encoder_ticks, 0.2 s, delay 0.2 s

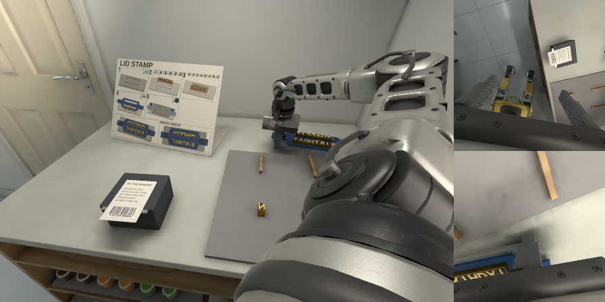R joints 33 100 -55 76 -81 68 52, 292 -663 883, 3 -10 -99, 96 29 0, 0. L joints 150 -12 -130 45 -16 106 -135, 401 -41 1276, 0 0 -100, 0 -100 0, 110. Torso joints 389. Base. Head -55 35. Camera 91 -71 1279, 47 -67 -58, -82 -58 0
2426,3180,1423,2913,1122,2822,2636,0,3756,1911,567,2556,1867,3256,508,110,389,0,0,2048,1427,2449

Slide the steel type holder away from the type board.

2433,3117,1474,2816,1058,2859,2665,0,3754,1907,567,2550,1867,3259,508,110,389,0,0,2048,1427,2449
